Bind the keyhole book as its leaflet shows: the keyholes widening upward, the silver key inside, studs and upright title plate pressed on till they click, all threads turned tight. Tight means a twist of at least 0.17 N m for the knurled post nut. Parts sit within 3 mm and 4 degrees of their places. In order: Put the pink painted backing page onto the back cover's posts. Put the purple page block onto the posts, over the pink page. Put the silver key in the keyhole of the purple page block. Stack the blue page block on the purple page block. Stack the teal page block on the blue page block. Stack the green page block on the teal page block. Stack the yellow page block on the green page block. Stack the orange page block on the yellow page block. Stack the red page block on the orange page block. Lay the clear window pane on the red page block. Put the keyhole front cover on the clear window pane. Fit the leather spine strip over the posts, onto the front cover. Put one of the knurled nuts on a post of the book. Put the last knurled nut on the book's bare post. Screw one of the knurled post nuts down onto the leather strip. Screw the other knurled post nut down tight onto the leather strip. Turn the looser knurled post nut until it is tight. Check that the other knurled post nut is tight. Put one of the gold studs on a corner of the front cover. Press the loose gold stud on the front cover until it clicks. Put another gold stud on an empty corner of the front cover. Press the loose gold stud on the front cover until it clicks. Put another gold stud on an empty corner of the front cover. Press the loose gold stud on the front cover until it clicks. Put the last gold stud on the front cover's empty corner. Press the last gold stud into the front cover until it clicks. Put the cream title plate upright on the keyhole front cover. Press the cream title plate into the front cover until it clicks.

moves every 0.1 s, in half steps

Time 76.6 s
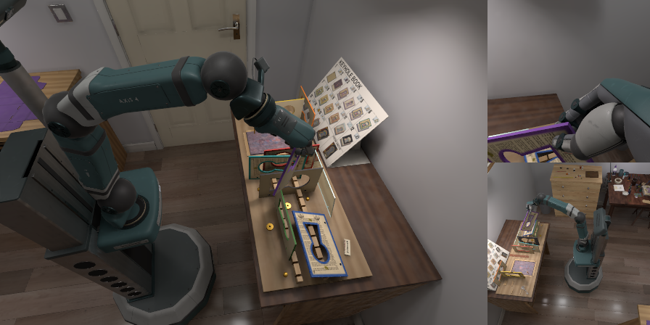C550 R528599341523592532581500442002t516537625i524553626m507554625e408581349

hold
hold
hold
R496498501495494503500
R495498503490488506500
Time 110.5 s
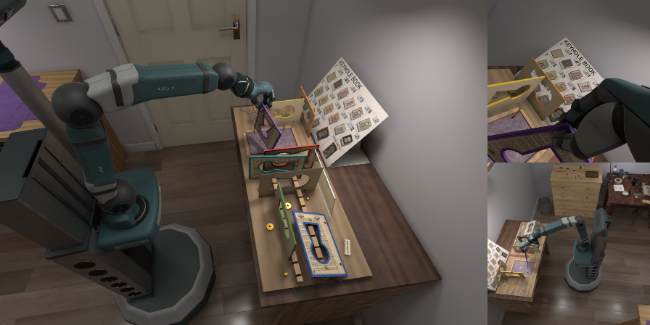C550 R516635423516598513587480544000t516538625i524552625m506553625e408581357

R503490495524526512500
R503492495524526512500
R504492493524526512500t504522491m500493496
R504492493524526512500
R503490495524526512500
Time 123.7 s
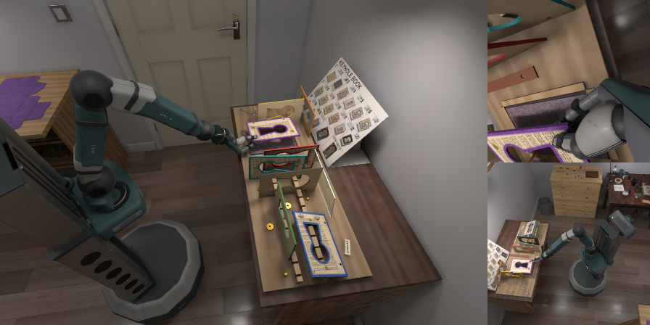C550 R509679426585508552500599484000t516538624i525553626m506553625e404587380

hold
R502500500
hold
hold
hold
R500494500
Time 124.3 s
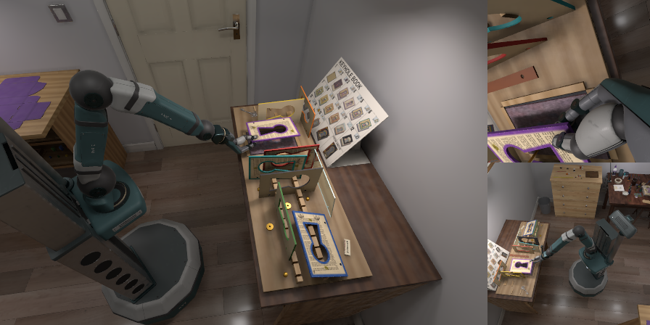C550 R509679426585508552500599484000t516538624i525553626m506553625e404587380

R500486500
R500484500
R502484500
R506490499
R511496498
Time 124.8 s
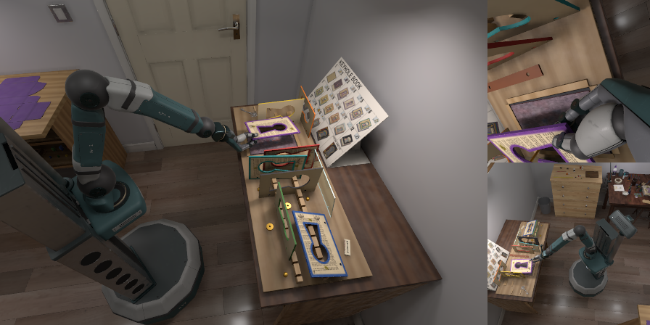C550 R510676426585508552500599484000t516538624i525553626m506553625e402586379

R509504498t502522491i496489495m500493497
R502506499500500498500
R500506498
R500508498
hold
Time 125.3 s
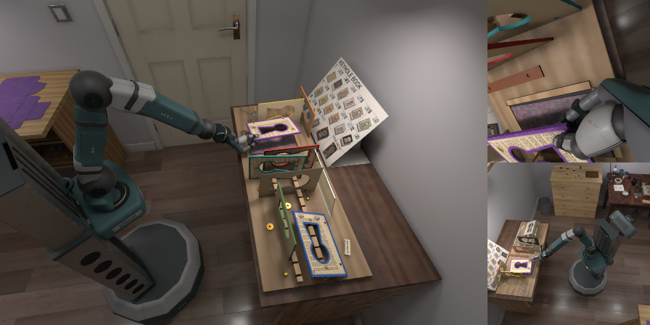C550 R511677426585508551501599483000t516538624i523553625m507553625e404587380

R502502500
hold
R500500502
R498500501
R498500501
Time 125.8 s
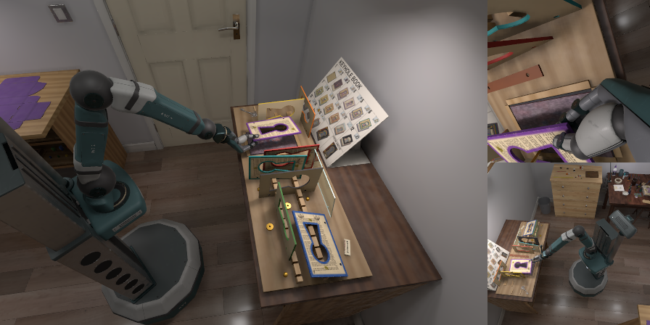C550 R511677426585508552501599484000t516538624i523553625m507553625e404587380

R498500500
R497500497
R499500496
hold
R502506499
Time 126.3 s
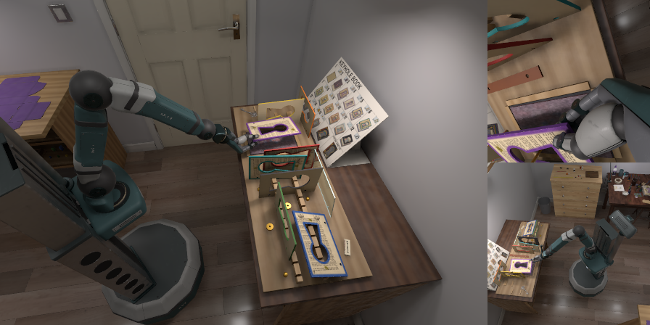C550 R510678426585508551501599484000t516538624i523553625m507553626e404587380

R502512500
hold
Rt501522491
hold
R500500500
hold
R500494500
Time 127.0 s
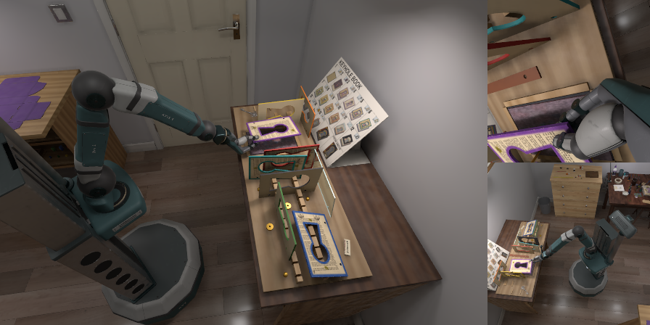C550 R511679426585508551501599484000t516539624i523553625m507553625e405588380

R500486500
R500482500
R500484498
R504490499
R508498500
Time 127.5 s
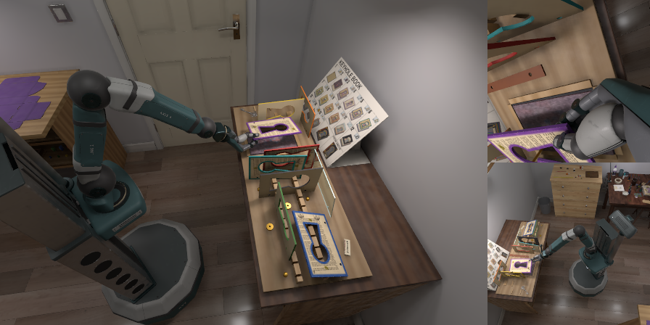C550 R511676426585508551501599483000t515539624i523553625m507553626e403587379

hold
R502504499
R500508498
R500510498500502500500
R502506499
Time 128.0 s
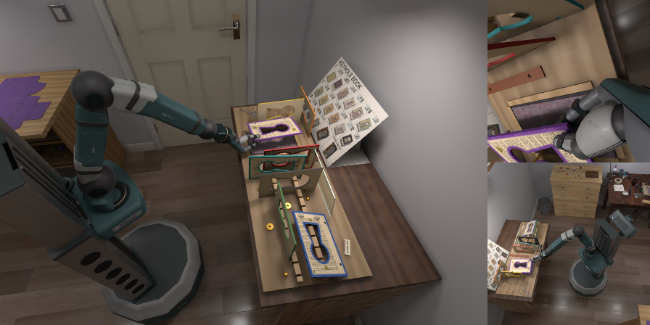C550 R512677426586508551501599484000t515539624i523553625m507553626e404587380

R502500500500500500500
R501500502
R501500504
R497500503
hold
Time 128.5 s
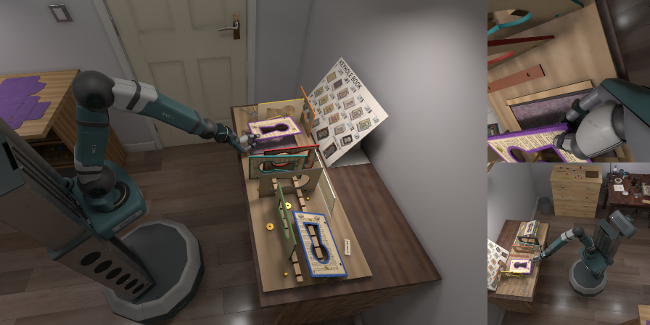C550 R512678426585508551501599484000t515539624i523553625m507553626e405588380

R497500497
hold
R499500496
R501500496
R502506499
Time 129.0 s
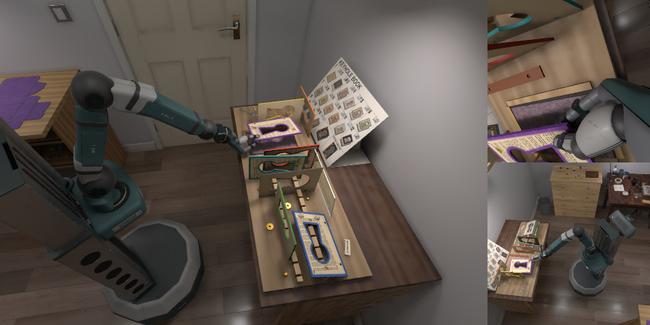C550 R511678426586508551501599484000t515539624i523553625m507553626e404587380

R502512500t501521491i498490496m499492496
R501510502
hold
hold
hold
R492500500
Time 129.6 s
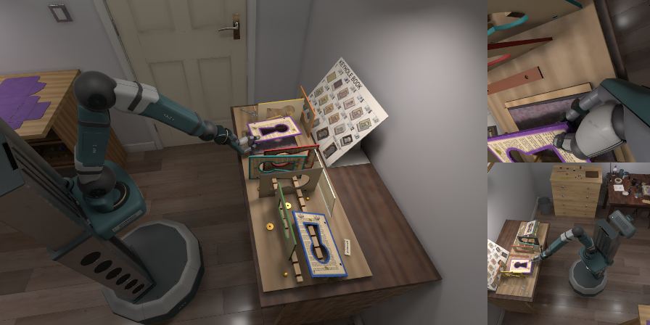C550 R512679426586508551501599484000t516539624i524553626m506553625e405588381

R484500500500498500500
R485500503
R491500502
R493500503
hold
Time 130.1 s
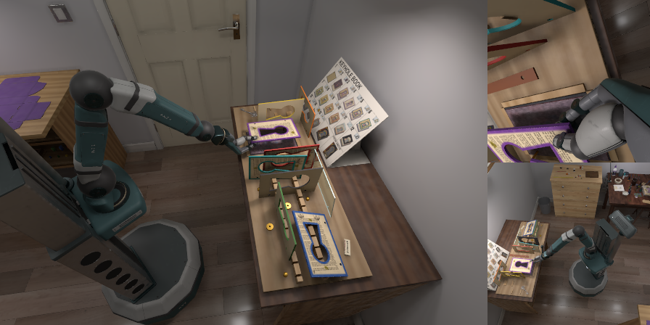C550 R509679426585508552501599484000t516539624i524553626m506553626e404587380

hold
R501502502
hold
R501500502
hold
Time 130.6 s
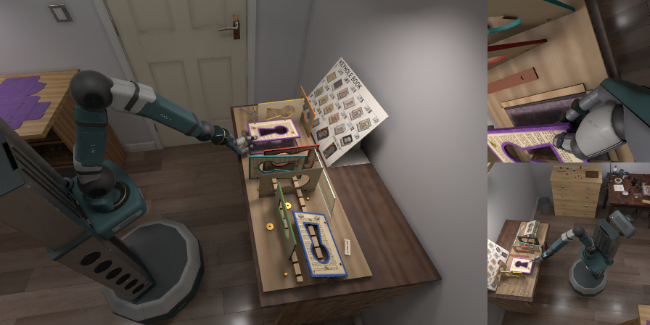C550 R509679426585508551501599484000t516539624i524553626m506553626e404587380

hold
R497500503
R495500503
R493500503
hold
R497500503
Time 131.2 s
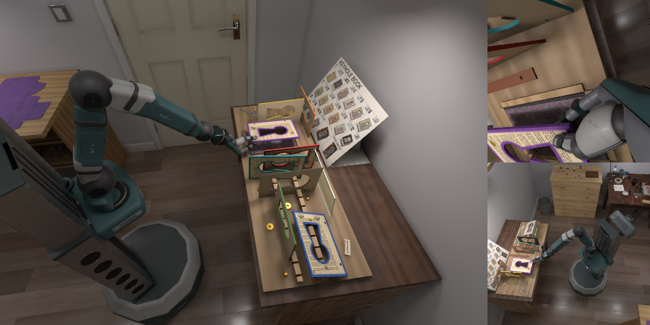C550 R508679426585508552501599484000t516539624i524553626m506553626e403587380

R501500504
R505500503
R505500503
hold
R498500501
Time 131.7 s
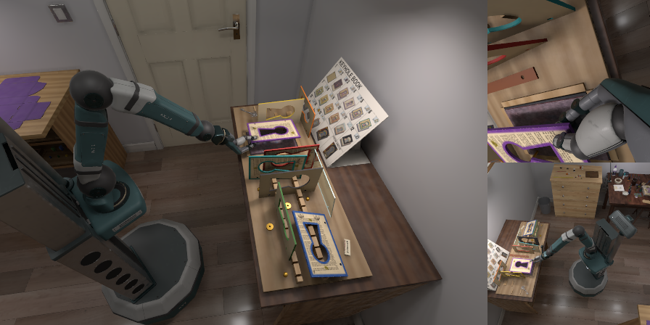C550 R509679426585508552501599484000t516539624i524553626m506553626e404587380

hold
hold
hold
R499512504
R499522504t499516494i498491497m500494497
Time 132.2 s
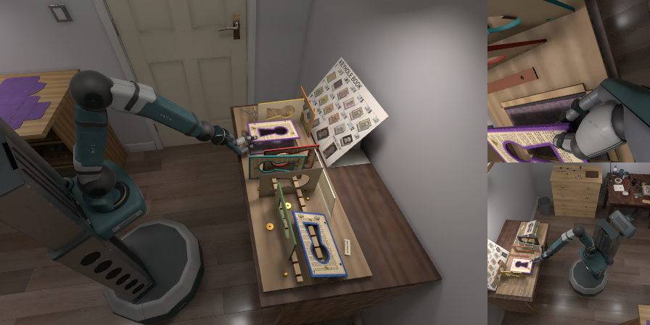C550 R509680426585508552501599484000t516539624i524553626m506553626e404587380

R500518502t500505498i499497499m500498499
Rt500499500i500501500m500502500
Rt499497500i500502499m500504500
Rt499496499i500504499m500506500
R500500502t498491500i500510500m500509500
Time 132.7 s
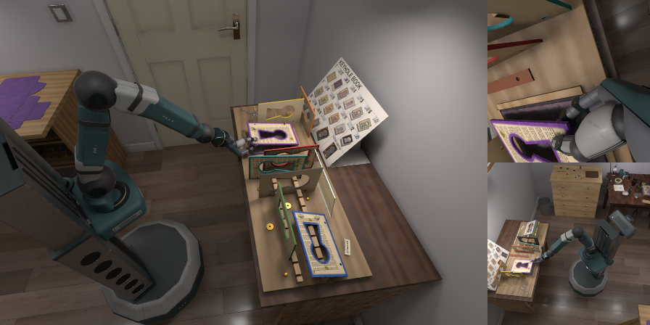C550 R509682426585508552501599484007t516535624i525557625m507557625e405588381

Rt499494500i500509499
Rt499497500i499506499
Ri499500500
R502502500497500505500i499498501
R504504501493500513500
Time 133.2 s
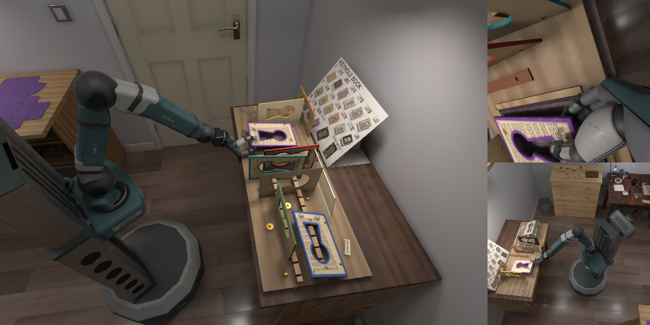C550 R509682426585509552500599483020t515530624i524565626m507564625e406588381

R504504501491500520500i500498500
R505504503490500526500
R505506503487500528500
R507506504487500528500
R507506504487500528500
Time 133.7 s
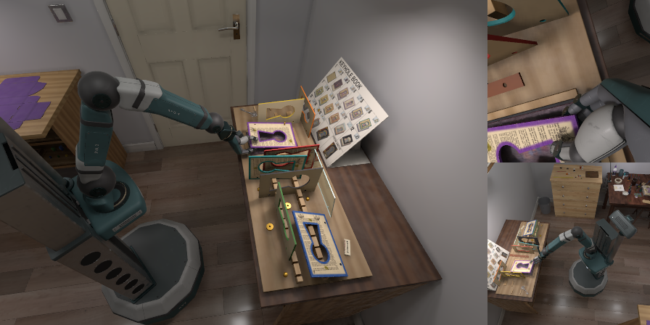C550 R510685427580533550478594473019t515530624i524564626m507564625e408589382

R505506503487500528500
R506506501488500526500
R504504501491500522500
R493502494492500515500
R482500490
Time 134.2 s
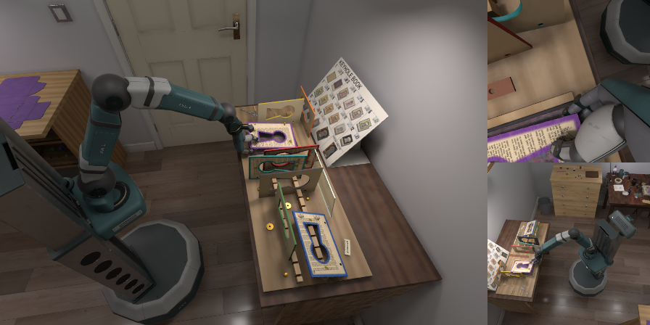C550 R510687427571554545459584464019t515530624i524563626m507564625e412592384

R475498484500500502500
R473496483500502500500
R473498483
R475498484
R484500490
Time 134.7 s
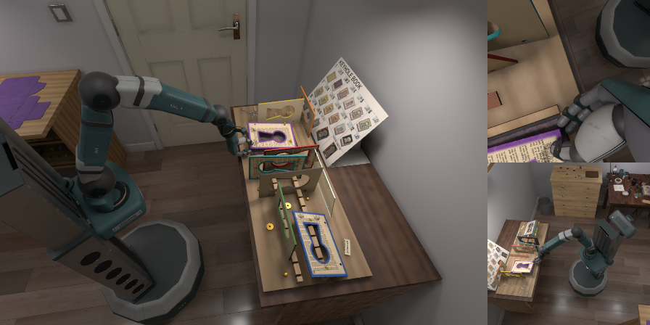C550 R503686422571555545458584464019t515530624i524563626m507564625e407589381

hold
R500500500
hold
R500496500t500504501i500494500m500495500
R502478500
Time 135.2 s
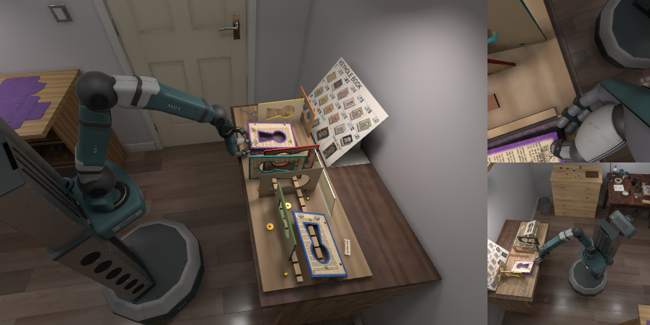C550 R502686422571555545458583464014t515532625i524561626m507561626e406588381

R505460503498498500500t500505500i500494500m500494500
R511456507497488497500t500506500i500494500m500494500
R519462515493476494500t500506500i500499500m500494500
R523472518490468491500t500505500m500494500
R522476520490466491500t500506499i500502499
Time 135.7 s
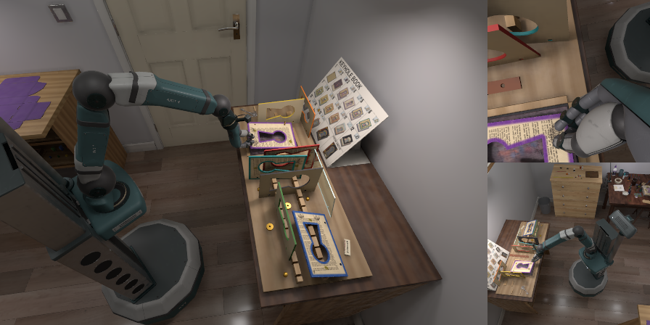C550 R506676425564555554469583453000t515539625i524557626m507552626e405588380

R522478520490466491500t500505498i499494499m499497499
R524478520488464489500t501511496i498490498m499495497
R524480520488464489500t502516493i498488496m499492495
R522478520488466491500t501514494i498492497m500493496
R524478522488466491500t500505498i499497499m500498499
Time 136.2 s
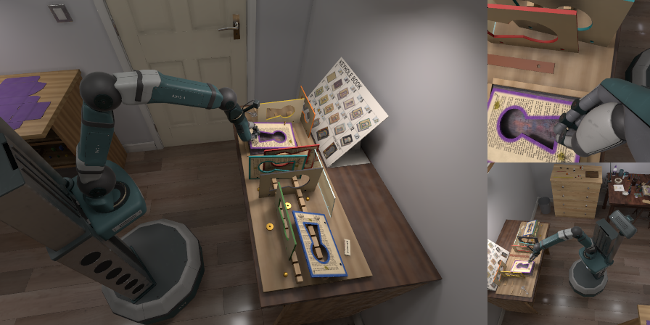C550 R512670431549556567494578438000t516544623i523551625m507550624e408589382

R524478522488464489500t500500501i500499500m500501500
R521478524488464489500t500499500i500499500
R521476524488466489500
R522480522488466489500t500502499m500499500
R520482521488466491500i500498499m500498500
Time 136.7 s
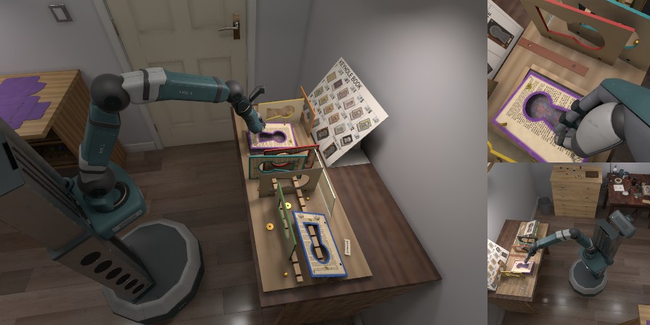C550 R517665438531561573523570432000t516542623i524552626m506551625e412592384

R514486518486466490500
R509492514486466489500
R504498511486466489500
R498502508486466489500
R496504507486466489500
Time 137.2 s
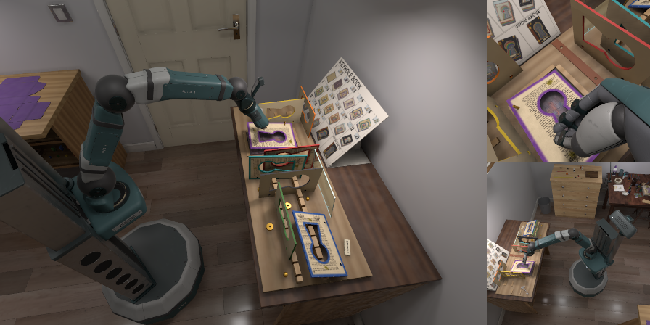C550 R517664441514568572551558436000t516542624i524551625m506550625e414593385

R497504505486466489500
R495506505486468489500
R495506505486468489500
R494506507486466490500
R496504507484466490500
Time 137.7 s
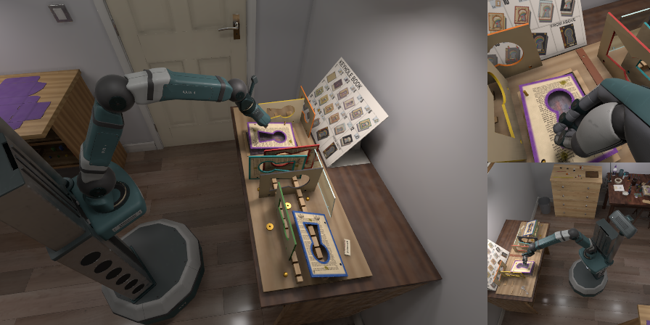C550 R516666442499577564574543449000t516542624i524551625m506550625e414593385

R496506507484466488500
R494506507484468488500
R494506507484468488500
R494504509484468488500
R494506509484468488500
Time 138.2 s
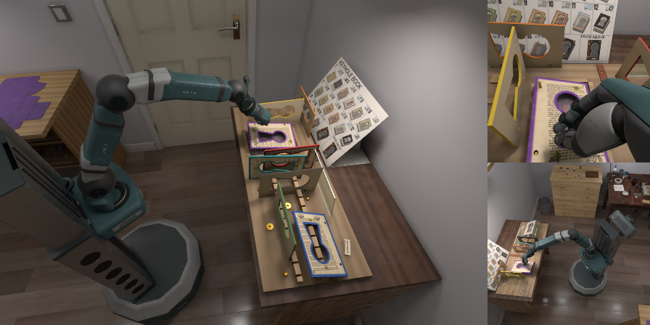C550 R514667443490585551591529469000t516542624i524551625m506550625e414593385

R494506507484468488500
R494506507484468488500
R494504509484468488500
R494504509484468488500
R494506509482468488500
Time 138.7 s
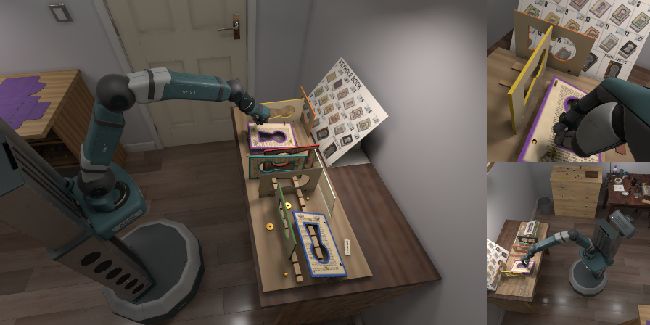C550 R512669444487593534599515495000t516542624i524551625m506550625e414594386

R492506506482468488500
R492506506482468488500
R492506508484468488500
R492506508484468488500
R492506508482468488500
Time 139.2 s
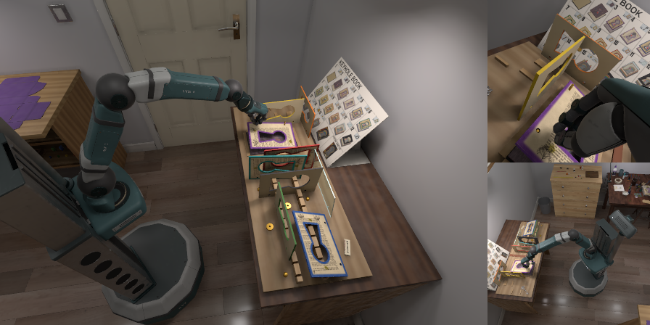C550 R511671445491598516597505524000t516542624i524551625m506550625e414593387

R492504508482468488500
R492506508484470488500
R492506506484472488500
R493504504488478491500
R495502505491484494500
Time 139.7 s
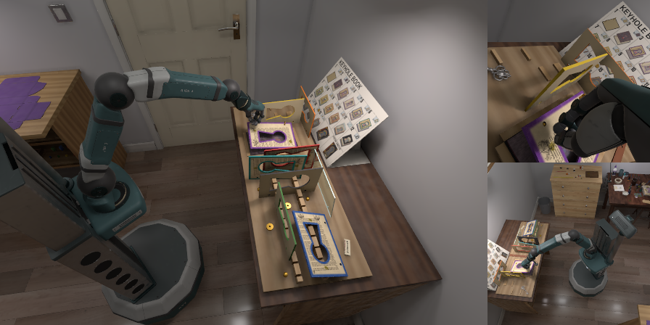C550 R509672446499600501588501547000t516542624i524551625m506550625e413593388

R497502503
R500502502499498498500
R500500500
R498498500500500500500
R500502500
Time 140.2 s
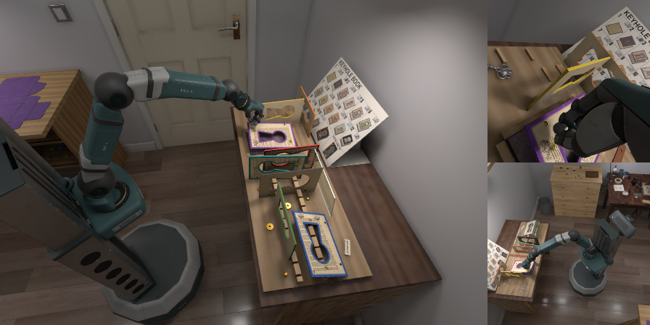C550 R509673446500600500587500549000t516542624i524551625m506550625e412593388

R500516500
R500528500
R500528500
R498522500
R498518500
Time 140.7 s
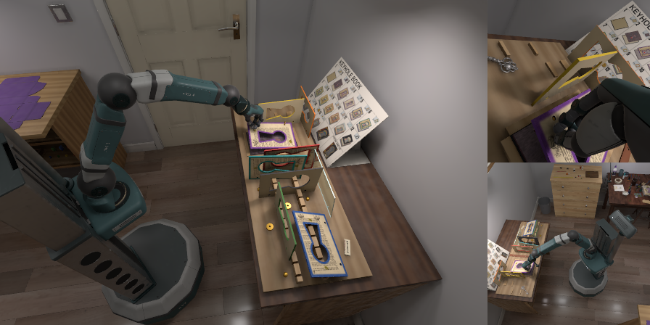C550 R509679446500600500587500549000t516542624i524551625m506550625e414594389

R500516500
R502516500
R500516500
R500516500
R500518500
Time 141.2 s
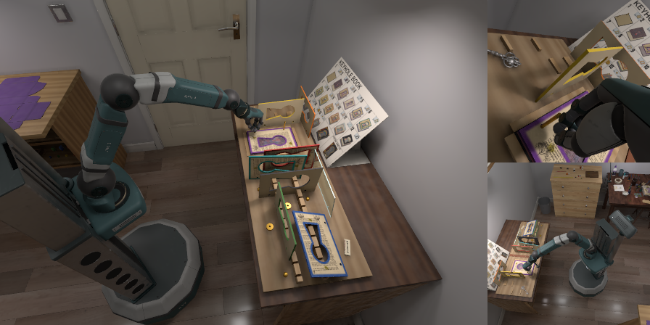C550 R509683447500600500587500549000t516542624i524551625m506550625e415595390

R500518500
R500514500
R500510500
hold
hold
hold
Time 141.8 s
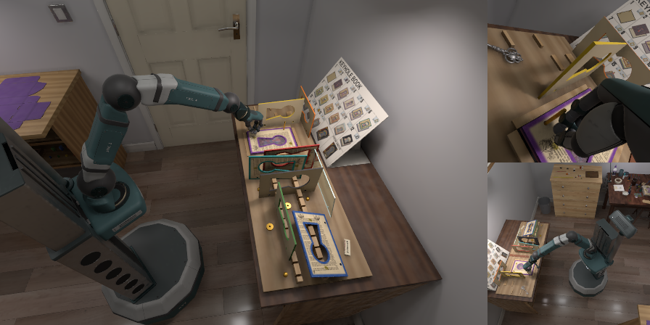C550 R509685446500600500587500549000t516542624i524551625m506550625e416596390

R500480500
R500460500
R500442500
R500438500
R502442500
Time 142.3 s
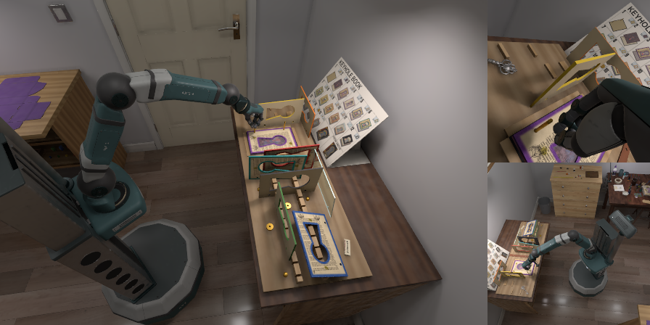C550 R509675447500600500587500549000t516542624i524551625m506550625e413593388

R500456500
R500474500
hold
hold
hold
Rt500501500i500501501m500499499
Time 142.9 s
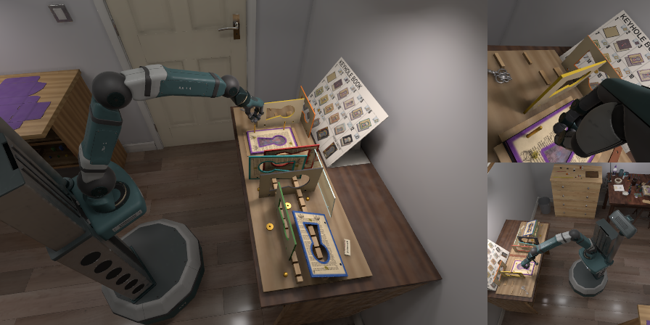C550 R509669447500600500587500549000t516542624i524551625m506550625e411592388

Rt499489503i501513504m499493492
Rt500474504i499532504m498488476
Rt498463502i493545499m499491461
Rt501465499i491538495m501500462
Rt500470496m502504478
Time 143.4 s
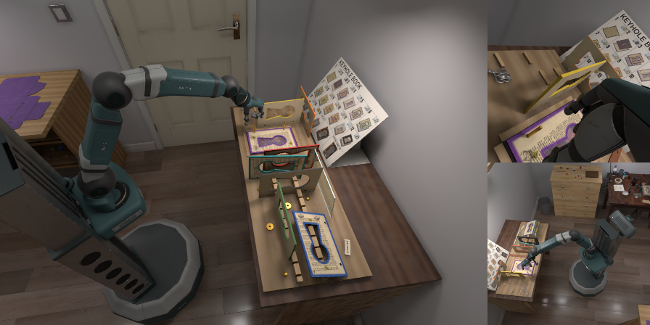C550 R509669447500600500587500549047t515506627i519596627m505539584e411592388

Rt500481496i496509497
Rm500502497
Rt500496499m500502497
R494500507500496498500t500512501i499489501m500501498
R485498519499490496500t500511501i500489501
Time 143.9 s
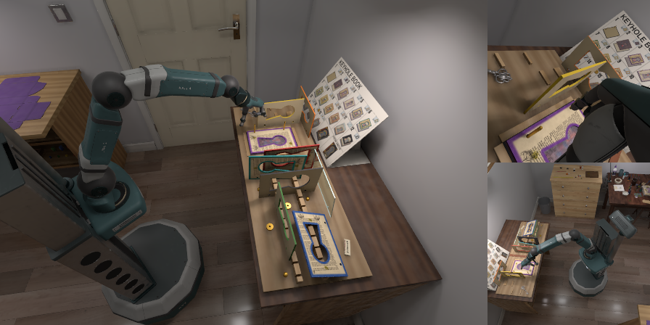C550 R508669447501600500587500550068t515490624i515602625m506544574e411592388

R473498535498482491500t500513501i500487499
R465502551497476487500i500488489
R471512569495470486500i501486483
R488528586490468489500t500501497i501490485
R506542596487468493500t500505493i501490493
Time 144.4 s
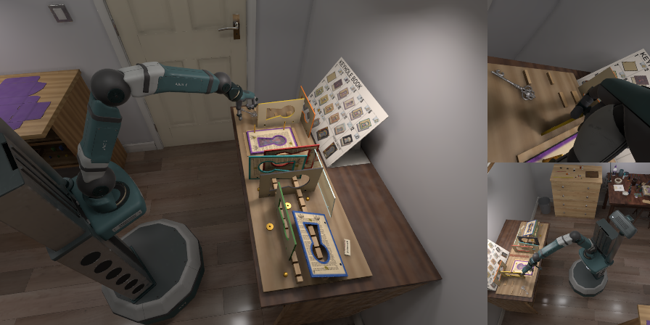C550 R503671462511599496573495568042t515504624i516578609m506543574e410594393

R511546599487470493500t501510485i501490498
R509544599489472493500t501511484i502489500
R508544596489472493500t501510488i501495500
R507538584491476494500t501510495i501496500
R504528563495482495500t501511499i500498500
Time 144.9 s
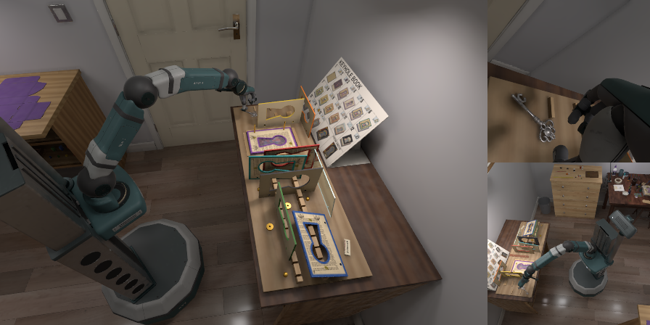C550 R506683486518598488553500585020t517520607i518566608m506543574e421609409

R499516539497490495500t500501500
Rt500502499i501495498m500500498
Rt500502500i499500500m500500501
Ri499501501m500500501
R500500502500500500500t500503500i499502501
